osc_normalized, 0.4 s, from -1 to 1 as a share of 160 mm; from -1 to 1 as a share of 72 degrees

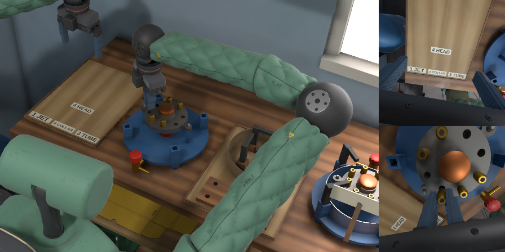R 577 86 135, 0 0 -100, -57 -82 0, 14. L 606 329 222, 0 0 -100, -5 -100 0, 110. Camera -453 -546 1188, 65 32 -69, 47 -88 4

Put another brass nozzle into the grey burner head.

[0.002, -0.004, -0.052, -0.006, -0.004, 0.000, 1.00, 0.000, 0.000, 0.000, 0.000, 0.000, 0.000, -1.00]
